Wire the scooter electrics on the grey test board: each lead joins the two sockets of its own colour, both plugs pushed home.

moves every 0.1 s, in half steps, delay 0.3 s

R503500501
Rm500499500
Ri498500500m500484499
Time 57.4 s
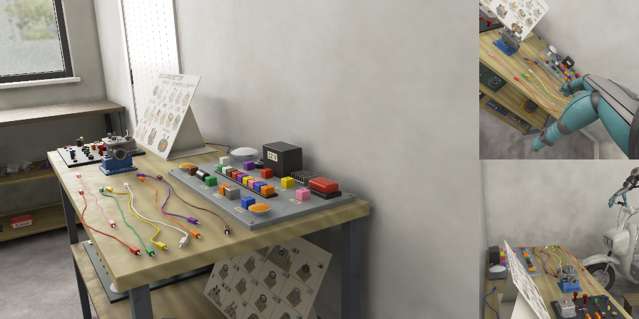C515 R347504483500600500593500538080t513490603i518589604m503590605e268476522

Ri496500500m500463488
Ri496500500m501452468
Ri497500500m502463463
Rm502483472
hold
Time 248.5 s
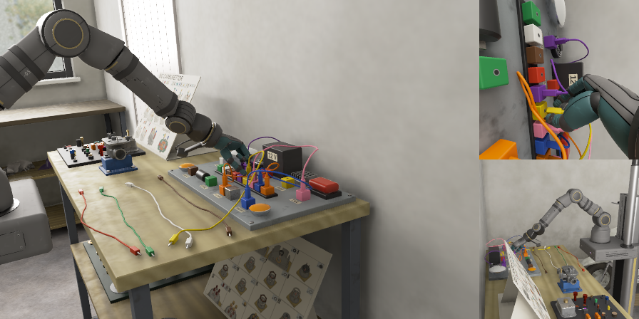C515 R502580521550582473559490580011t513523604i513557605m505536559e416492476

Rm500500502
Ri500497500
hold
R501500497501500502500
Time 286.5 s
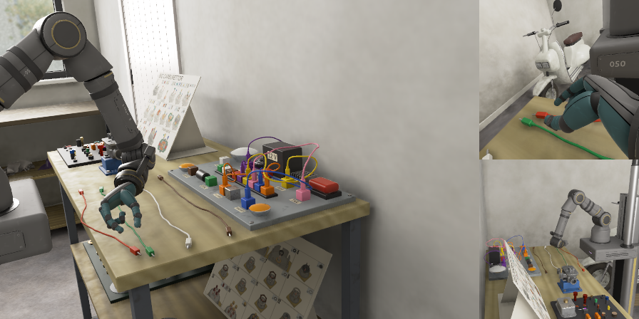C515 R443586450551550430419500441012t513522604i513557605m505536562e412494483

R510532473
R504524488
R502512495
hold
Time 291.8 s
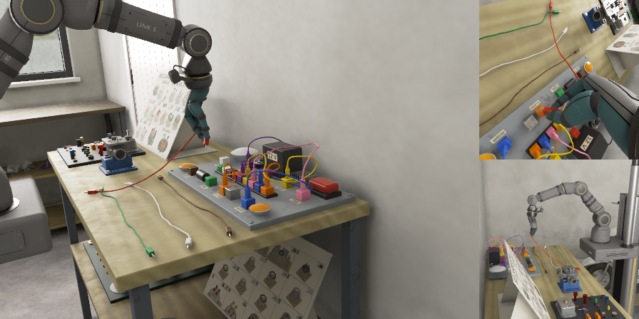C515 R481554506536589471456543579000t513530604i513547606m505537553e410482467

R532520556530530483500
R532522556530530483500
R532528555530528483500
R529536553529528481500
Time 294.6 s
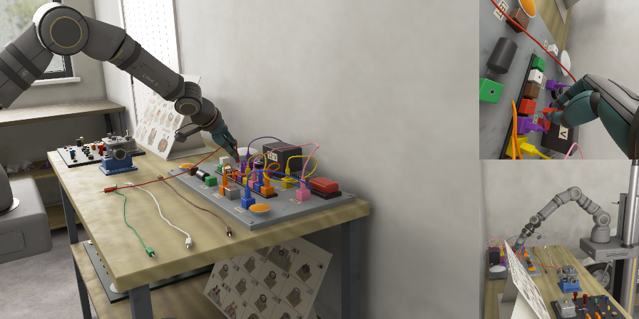C515 R496574533552585494511500599001t512529605i513547606m505537555e419490467

hold
hold
hold
hold
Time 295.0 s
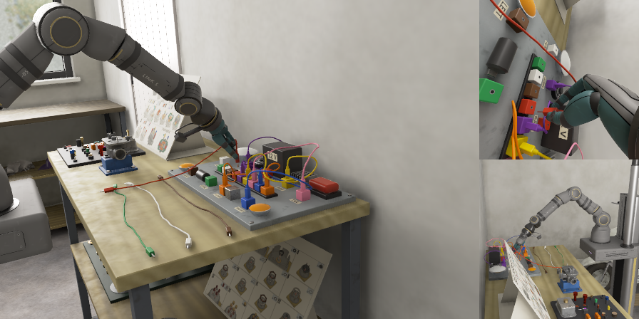C515 R496574533552585494511500599001t512529605i513547606m505537555e419490467

R499502498503500501500
R499506496507500502500
R497510497514500504500
R496512495519500506500
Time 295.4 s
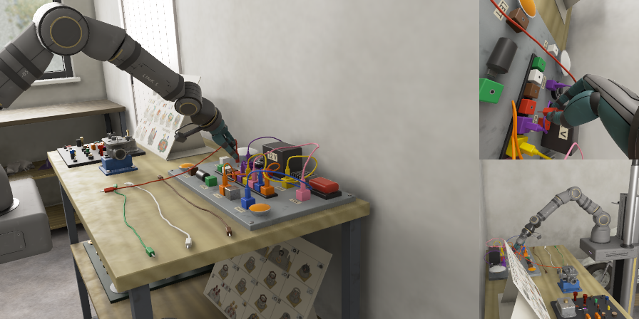C515 R496574533552585495511500599001t512529605i513547606m505537555e420490467

R499510496518500504500
R499508498512500504500
R503506501
R503504503503500501500
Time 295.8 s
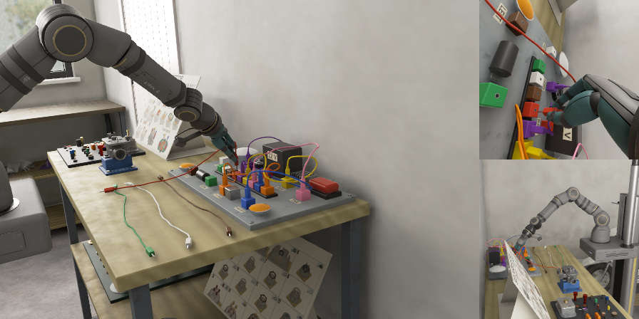C515 R495576532549587503512490599001t512529605i513547606m505537555e425494458

R505506502
hold
R502506499
R499508498
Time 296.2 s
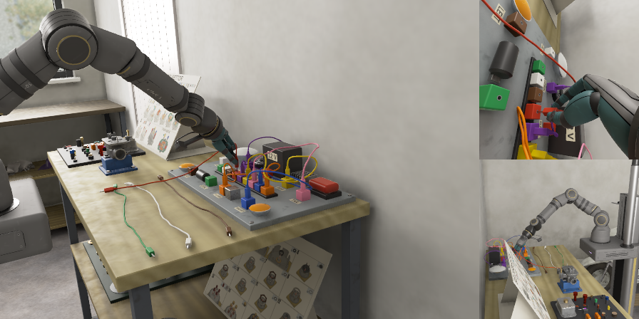C515 R495577533549587505512487599001t512529605i513547606m505537555e427496456

hold
hold
R500502500t502509498i502490497
Rt502510497i502489496m500500499
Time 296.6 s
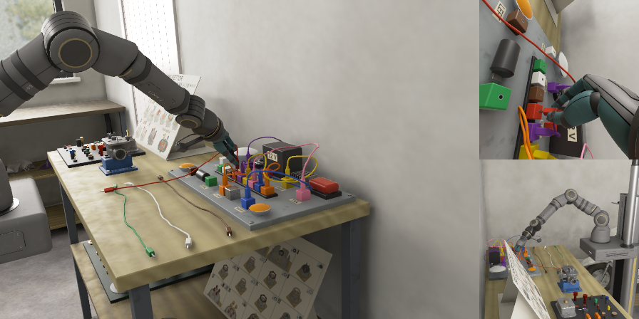C515 R496578533549587505512487599001t512529605i513547606m505537555e428497455

Rt502512496i502487495
R502506499t503519493i504480491
R501512497t504528487i506472485
R501518497t505531485i507469482
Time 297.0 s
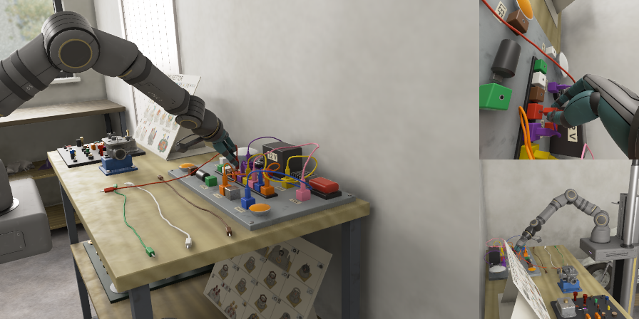C515 R495578533549587505512487599000t512529605i513547606m506537554e428497455

R501518496m500500499
R501518496
R501520497
R503522497
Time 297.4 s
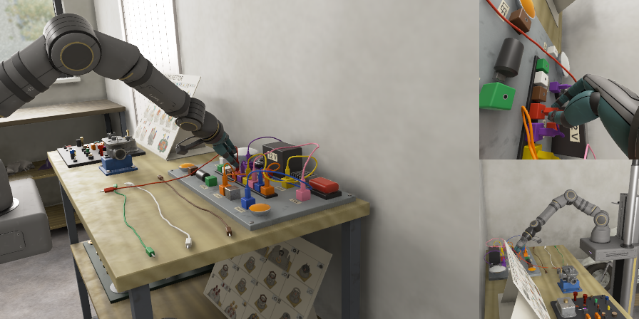C515 R495580533549587506512487599000t510531604i513547606m506537554e429498455

R502520495
R504522492
R504522494
R506524494
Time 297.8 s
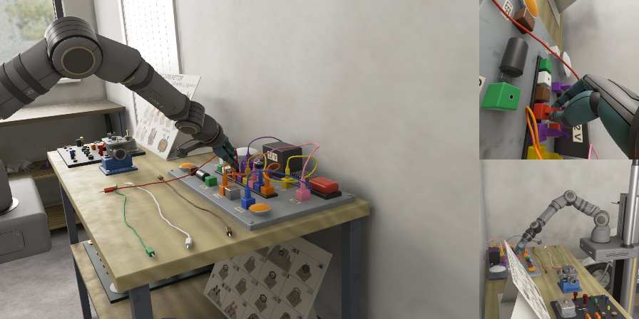C515 R495581533549587506511487598000t509531604i513547606m506537553e430500454

R506522494
R505518496
R504512501
R505506502
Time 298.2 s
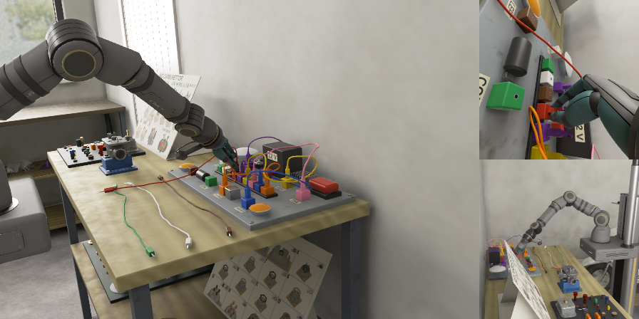C515 R495583533549587506511487598000t507532603i513547606m506537553e430501453

R505500502
R504498501
hold
hold
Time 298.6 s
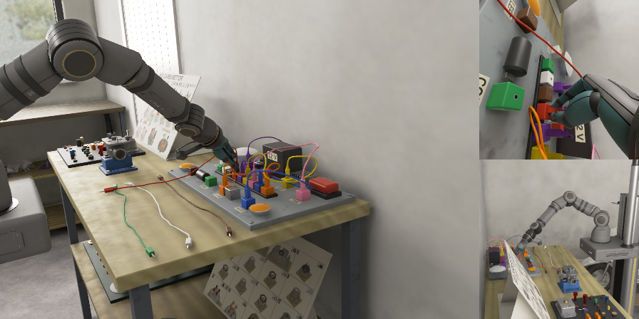C515 R495582533549587506512487598000t508532604i513547606m506537553e430500454

Rt506523490i505476488
Rt502508497i501491497
Rt500499500i500501500
Rt500499500
Rt501499500i500502500
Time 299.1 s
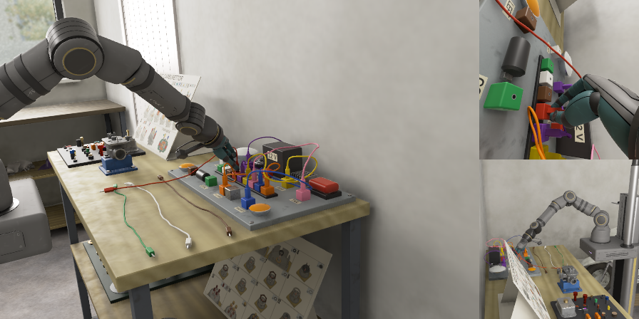C515 R495582533549587505512487599000t508531604i514547606m506537553e430500454

Rt501498500i500502500
Rt501495500i499506499m500500501
Rt503491500i499510499m500499504
Rt503494500i499507499
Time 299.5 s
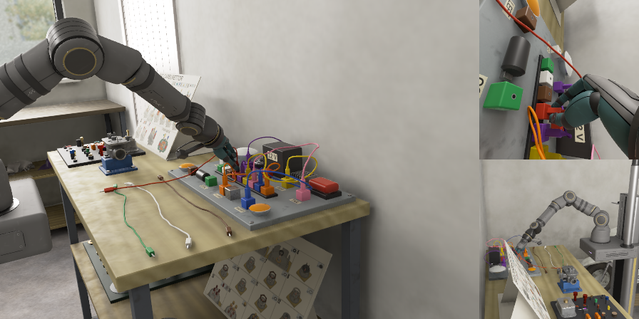C515 R495582533549587505512487599002t508529604i513549606m506537553e430500455

Rt504497500m500499506
hold
Ri500499500m500500504
R500498500
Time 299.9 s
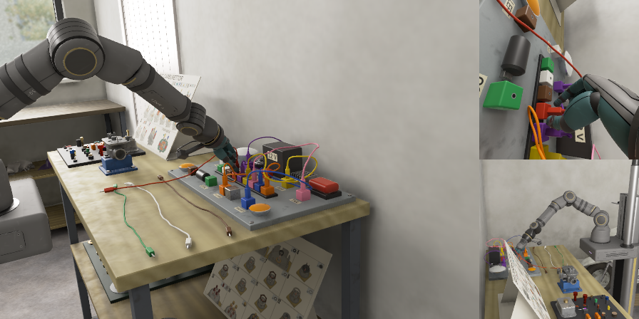C515 R496582533549587505512487599012t511522604i513557605m506536557e430500455

R497494499m500500502
R491486499
R482470498498498507500m500501501
R472456499496494514500e458446532
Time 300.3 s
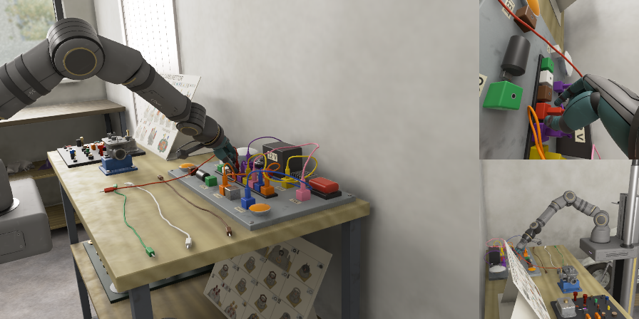C515 R495582533549587505512487599012t513522604i513557605m506536561e429500455

R461446499496492525500e444438551
R451444500495490534500e444446551
R445446500493488541500e453462542
R441456500492488543500e467476528
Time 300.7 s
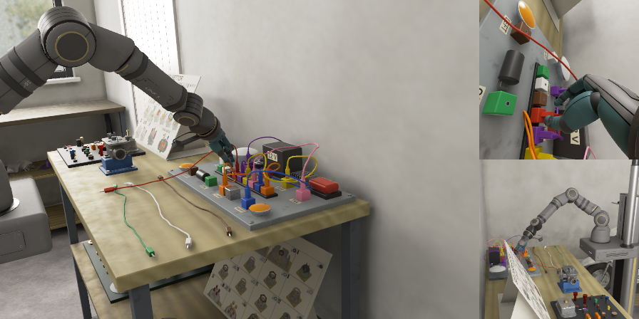C515 R490575533541591505510490599012t513522604i513557605m506537562e423492459

R436466499492488543500e479488520
R432474500492488543500
R430482501492486543500
R431488503492486543500
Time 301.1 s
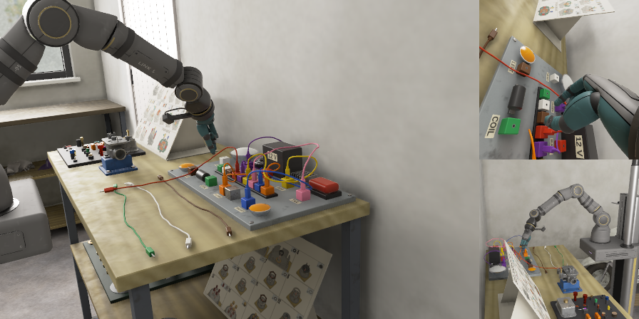C515 R478567533516599503504496600012t513522604i513557605m506537562e416486465

R429494503492486543500
R429498503492488543500
R429502503492488543500
R429508503494488542500
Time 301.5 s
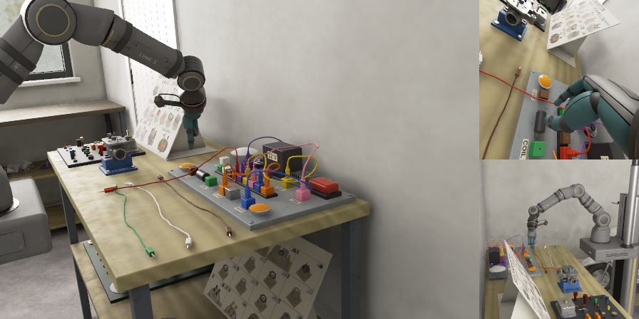C515 R464564533488599498495502600012t513522604i513557605m506537562e415486467

R429514503494488542500
R429518503494488542500
R430524505492486543500
R432528505492486543500
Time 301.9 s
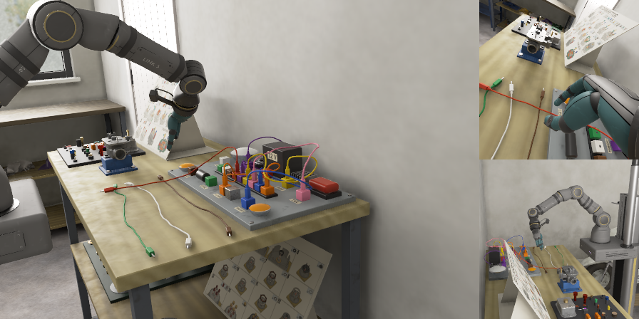C515 R449565533462592491486504599012t513522604i513557605m506537562e417489469

R436536503492488543500
R437540503494488542500
R441548501494488542500
R448554501494488542500
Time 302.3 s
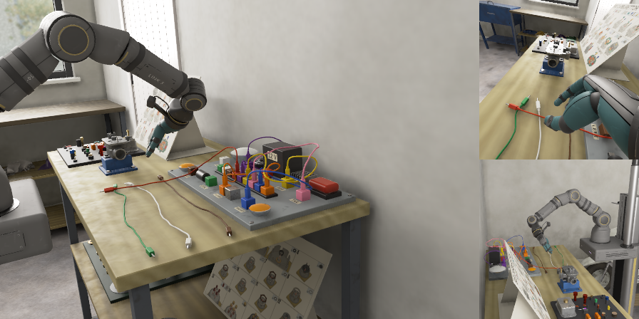C515 R436570534440577482477505597012t513522604i513557605m506537562e421496472

R458558500494488538500
R468556499494490532500
R480542496496494520500
R489526498
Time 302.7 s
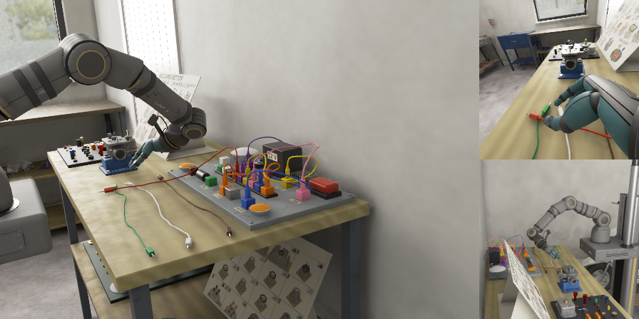C515 R425579534423557473468502595012t513522604i513557605m506537562e427509477

R495512498
hold
hold
hold
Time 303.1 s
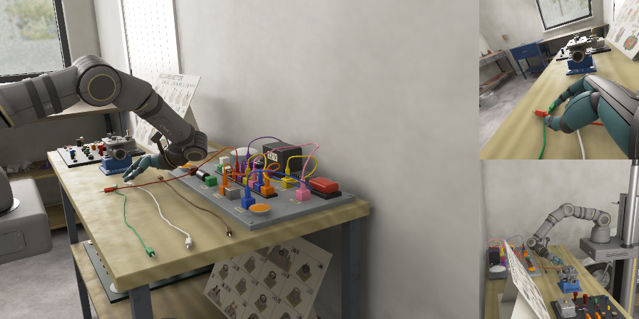C515 R422585534419550470465500594012t513522604i513557605m506537562e428516479

R491502499501504497500
R480506496502508493500
R461512492504514488500
R450518490505520483500
R454524490505518485500
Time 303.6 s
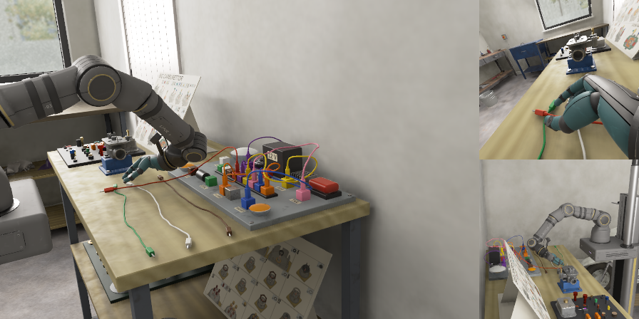C515 R421586534419551471467500594012t513522604i513557605m506537562e428514478

R468526494504514488500
R486522496502508493500
R497512497
R501506497
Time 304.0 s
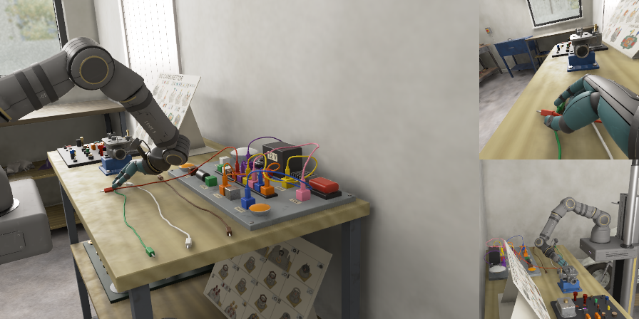C515 R412590533421559482477500597012t513522604i513557605m506537562e427506474

Ri499501500
Rt500502500i499499500
Rt500504500i499497500
hold
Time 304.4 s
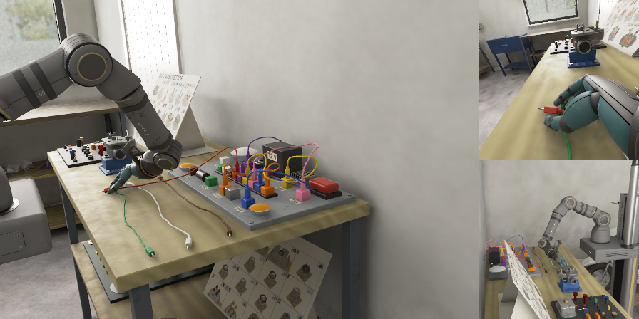C515 R411592532422561484480500598012t513522604i513556605m506537562e427506474

Rt500504500i500496500
Rt500503500i500496500
Rt500503500i500496500
Rt500503500i500496500
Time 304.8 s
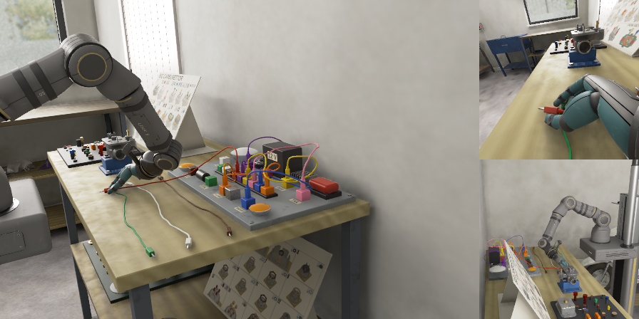C515 R411592532422561484480499598008t513525604i513554605m506537562e427506474

Rt500500501i499499500
Rt500504499i500495498
Rt501509497i501490496m500500497
Rt501513495i502487495
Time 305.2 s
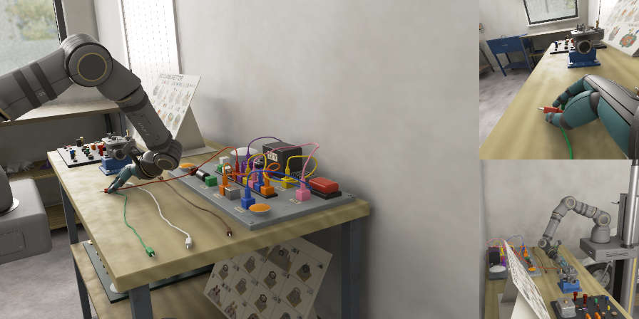C515 R411592532422561484480500598004t513527604i514552606m506537562e427506474

hold
Rt501512496m500500497
Rt501512496
Rm500500497
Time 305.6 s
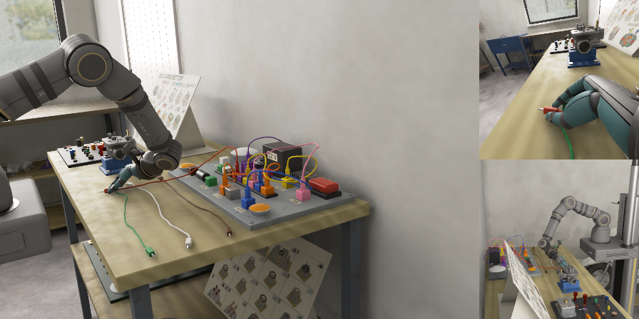C515 R411592532422561484480500598001t513529604i514549604m506537560e427506474

Rm500500497
R501496502
R503490501
R503472503501500497500t501510497i500492498m500500498e487476500
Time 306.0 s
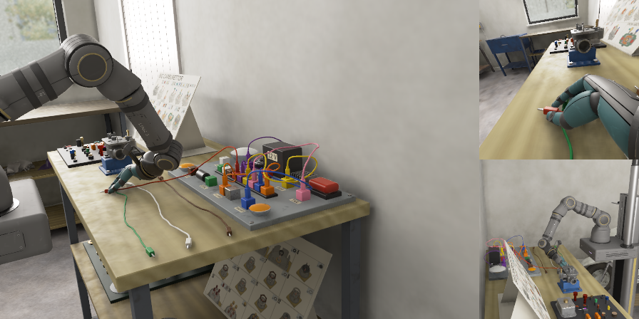C515 R411592532422561484480500598001t513529604i515548604m506537557e427506474

R508448504502502495500t502506498i500496499e479458495
R516422509505504485500t502504499i499497499
R526400514507506477500i500497499
R540388518510508469500t501505499i500496499m500500501
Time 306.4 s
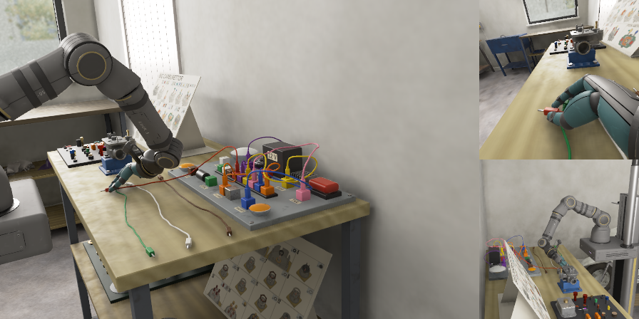C515 R412589533423561484480500598001t512529604i514548605m506537554e425502473

R552388520512508466500t501506498i501494498
R564392520509508465500t501505499i501495499m500501500
R574398519509508465500
R582406518508508463500
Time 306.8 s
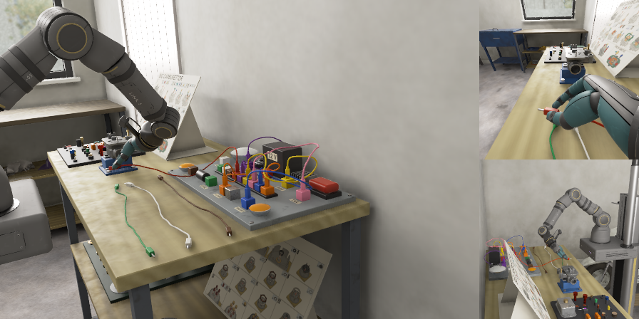C515 R418571536433574491484498599001t513529604i513549605m506537554e416487468

R588416516508506463500m500499501
R596422515506506464500i500494498
R601430511506506464500
R607440509506506462500t500506498i501494498
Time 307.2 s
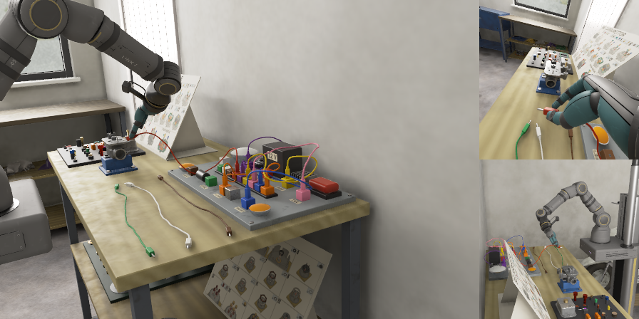C515 R433553540452588499488495599001t513529604i514549605m506538554e410481466

R610450506506504462500t500508498i501493498
R616458504503504461500t500509497i501491497m500501499
R617466502503504461500t501510497i502490497
R619476497503504461500t501511497i502489496
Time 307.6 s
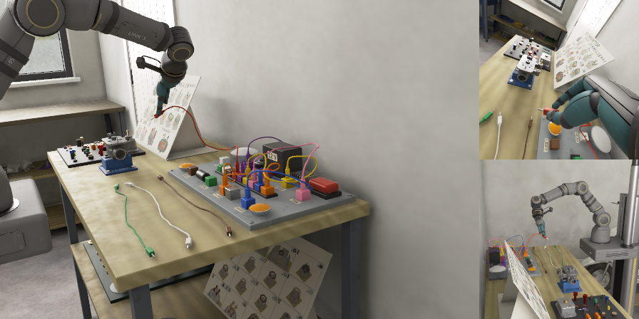C515 R452540543475597504490494599001t513529604i513549605m506537554e411483467

R620488492501504461500t501508497i502492496m500500499
R621500488501504461500t499496502i499503502m499499509
R618514486501504461500t499500502i499501502
R614530481501504460500
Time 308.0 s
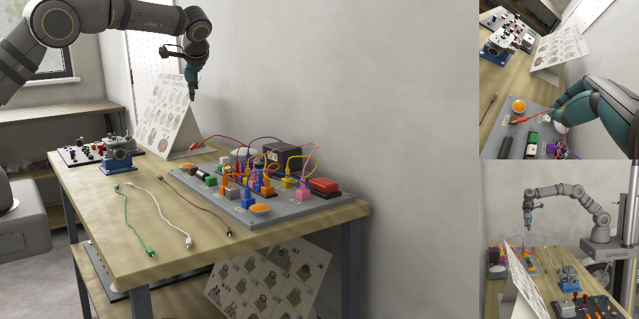C515 R475534543499600506491494599000t513535603i514543604m506538554e418491470

R608548477499504460500t500504501i500497500
R595566475499504460500t501505498i501494498
R561556481499504473500t501510496i502488496m500500498
R526530491499502485500t501507497i501492497m500500497
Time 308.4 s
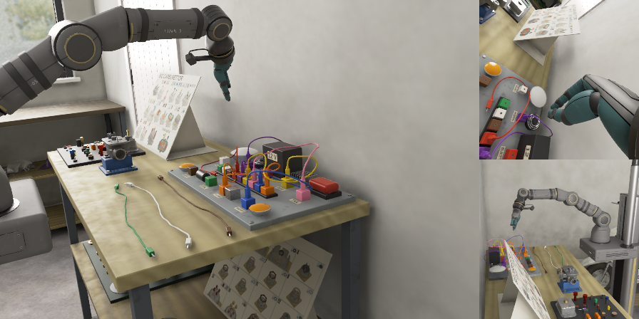C515 R498538541524597506492495600000t512534605i514545606m505537562e425502473

R504506499t501505498i501494498
Ri501495499m500500497
Rt501503499i501500500
Rt501506498i501498499m501500500
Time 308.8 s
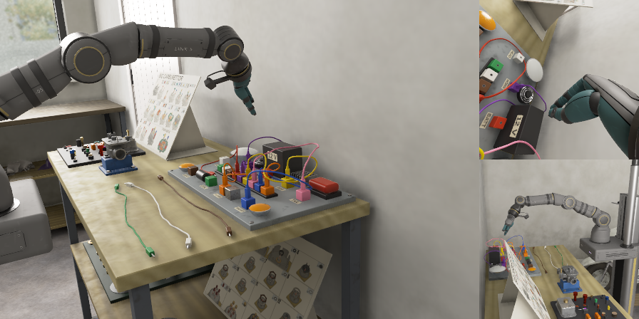C515 R509546538539592505493497600000t512534605i514542605m505537560e427504472

Rt501506498
Rm501500500
Rm500500499
hold
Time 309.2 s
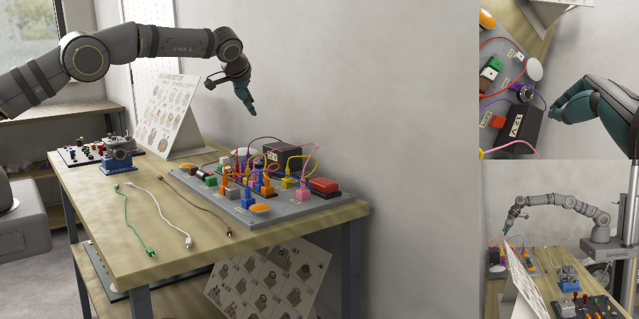C515 R509546538539592505493497600000t512534604i515543605m505537559e427504472

hold
hold
Rm500500499
hold
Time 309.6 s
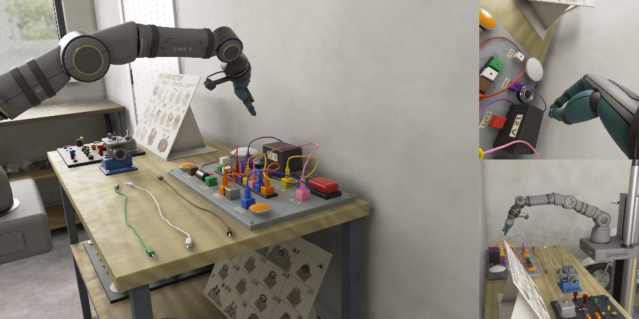C515 R509546538539592505493497600000t512535604i515543605m506537558e427504472

hold
Rt500504499
hold
hold
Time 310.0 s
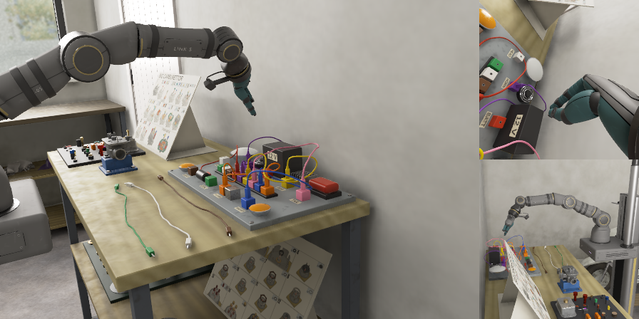C515 R509546538539592505493497600000t512535604i515543605m506537557e427504472

Rt501504498
Ri501497499
hold
hold
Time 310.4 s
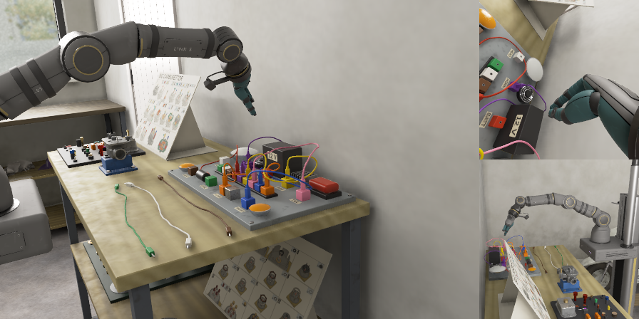C515 R509546538539592505493497600000t512535604i515543605m506537557e427504472

R496500501501504502500t500500499i499500500m500500501
R489504504501508504500t500493500i499507500m500500504
R475508509504518505500t500489500i499511500m500500505
R463510511505528507500i498511500
R454512514506536511500i498507500
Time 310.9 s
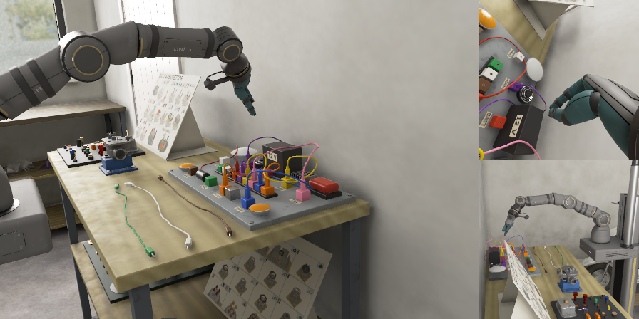C515 R508547538539592505494497600000t512534604i515544606m506537558e426502472

R450514515506540513500i499502500
R449518518507542514500t500500501
R449520518506542513500
R449520518506542513500
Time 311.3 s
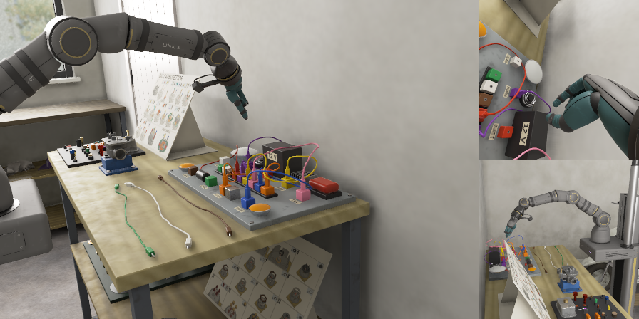C515 R501549540534594501513494599009t512524604i513555606m506537562e419492472

R450522515506542513500
R452524515507542514500
R455528516507542514500
R455532516507542514500
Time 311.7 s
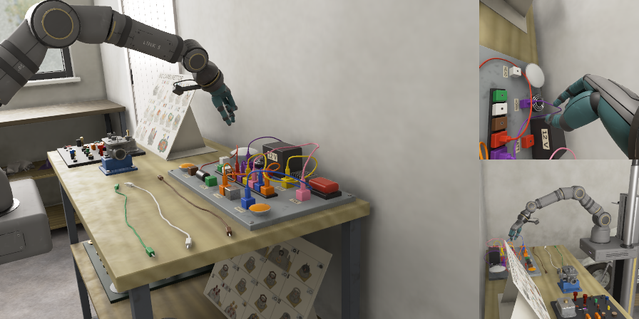C515 R491553544526597497540492591008t512524605i513554605m506537562e410486476

R458536514506542513500
R460540512506542513500
R465542510506542513500
R470544511508542512500t500501500
